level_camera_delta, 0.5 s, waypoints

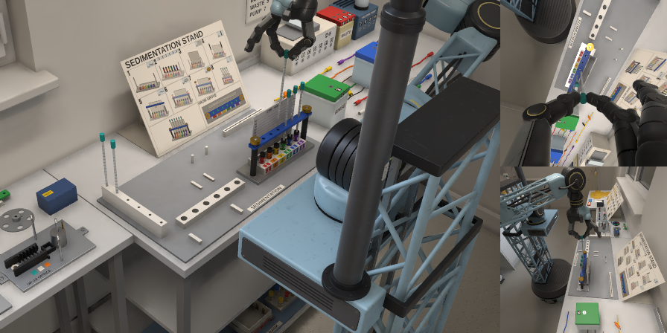R 143 794 1559, -7 100 1, -94 -7 34, 7, tips 0 -17 175, 30 95 176, 0 13 178, -30 95 176. Camera 1952, 4 60 80, 100 -6 0

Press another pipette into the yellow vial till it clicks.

R502511506501500499493t500510496i500501500m500483493r500500500
